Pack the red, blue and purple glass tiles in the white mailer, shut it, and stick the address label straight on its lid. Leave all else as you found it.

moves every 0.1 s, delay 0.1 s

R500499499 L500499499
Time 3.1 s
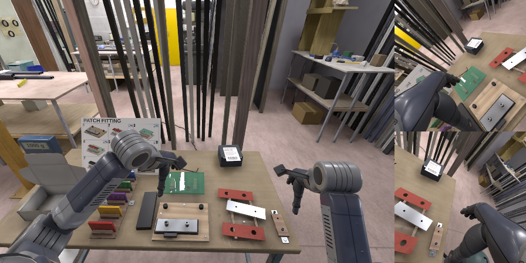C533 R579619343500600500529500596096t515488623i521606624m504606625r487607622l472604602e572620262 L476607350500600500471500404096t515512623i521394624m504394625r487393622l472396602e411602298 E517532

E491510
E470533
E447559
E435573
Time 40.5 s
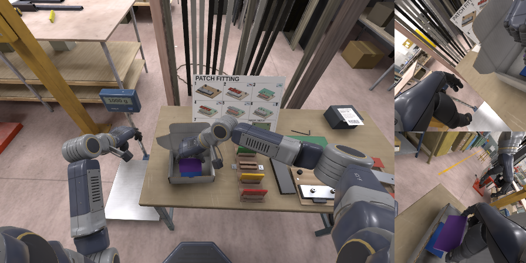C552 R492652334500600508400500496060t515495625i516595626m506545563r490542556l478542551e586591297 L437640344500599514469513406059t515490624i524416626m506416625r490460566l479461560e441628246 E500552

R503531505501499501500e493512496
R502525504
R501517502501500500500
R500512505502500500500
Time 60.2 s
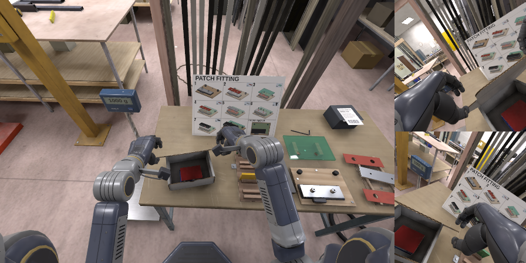C552 R521632338481597512486485598028t515526624i524568625m506568625r490540566l478539560e557628244 L465631334517592536502537407030t515475624i524430625m506431625r490460567l478461560e453624219 E500552

Lt500497500i500502500m500502500r500500499l501500500
Lt501492498i500504499m500506499r500499498l501500499
Lt499514504i501494502m500495503r500500501l500500501
Lr500500501l500500501
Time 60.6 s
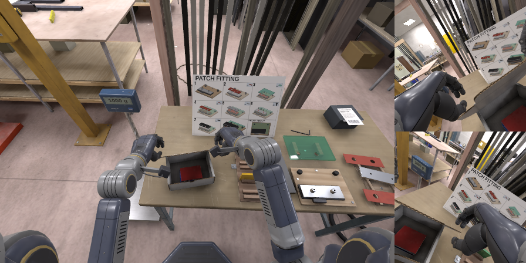C552 R521632338480597512486485598028t515526624i524568625m506568625r490540566l478539560e557628244 L465632335518591538502538408014t516465622i523436624m506435624r490460565l479461559e453624219 E500552

Lm500495502
R500500500 L500501500
hold
R500500499
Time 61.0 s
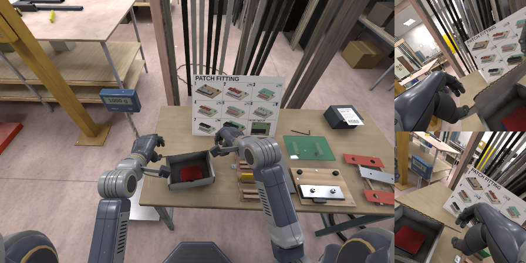C552 R521632338480597512486485598028t515526624i524568625m506568625r490540566l478539560e557628244 L465632335518591538502538407027t515474624i524432625m506432625r490460566l479461560e453624219 E500552

hold
hold
R498500500500497500500 L499500494493498500500
R496501500499493500500 L498501488486496500500
R496502500499492500500 L497501487484495499500
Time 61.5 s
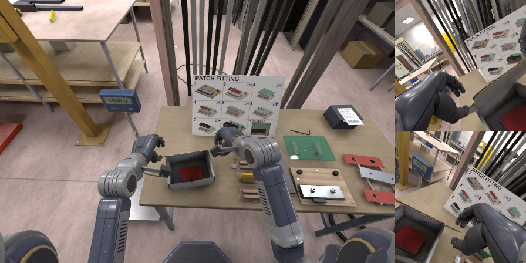C552 R520633338480597511484485598028t515526624i524568625m506568625r490540566l478539560e557628245 L465633334518592534503534406028t515474624i524432625m506432625r490460566l479461560e452625220 E500552

R496503501500493500500t500504500i500497500m500497500 L497503489484495499500t500495500i500504500m500504500
R497508504500496500500t500505500i500496500m500496500 L497508496490497500500t500494500i500505500m500505500
R497514507i500496500m500496500 L498514504t500494500m500505500
R498517509t500504500i500496500m500496500 L499517508t500495500i500505500m500505500
